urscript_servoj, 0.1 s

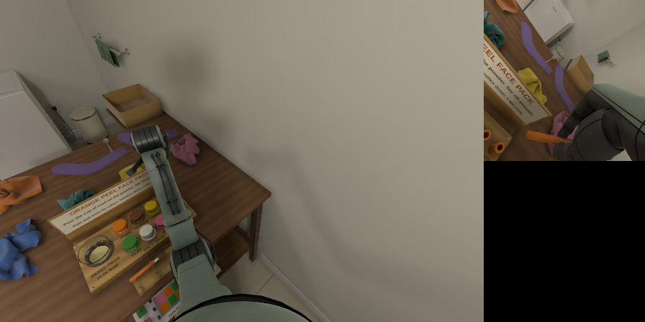R joints -28 37 100 -5 -92 -24, 694 299 250, 28 -20 -94, 72 69 6, 0, tips 19 44 148, 22 70 150, 8 55 75, -14 51 67. Torso joints 630. Base. Head 0 44. Camera 112 0 814, 72 0 -70, 0 -100 0
servoj([-0.4805, 0.6408, 1.7484, -0.0786, -1.6140, -0.4270])
rq_move(255)
set_thumb([0.019, 0.044, 0.148])
set_index([0.022, 0.070, 0.150])
set_middle([0.008, 0.055, 0.075])
set_ring([-0.014, 0.051, 0.067])
set_torso([0.630])
set_base([0.000, 0.000, 0.0000])
set_head([0.0008, 0.7695])

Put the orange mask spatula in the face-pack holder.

servoj([-0.5321, 0.6156, 1.6740, -0.2154, -1.4492, -0.4776])
set_thumb([0.022, 0.056, 0.144])
set_index([0.024, 0.057, 0.146])
set_ring([-0.014, 0.052, 0.067])
set_base([0.000, 0.000, -0.0002])
